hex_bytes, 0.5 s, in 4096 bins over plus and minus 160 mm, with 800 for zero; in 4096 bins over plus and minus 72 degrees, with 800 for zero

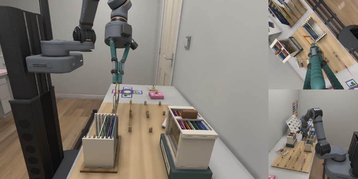R -56 142 500, 1 90 -43, -100 1 -1, 6. Base. Camera 398, 1 33 94, 100 -4 0

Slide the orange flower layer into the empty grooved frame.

B5CA3AA207FA8037FDFFF800800800
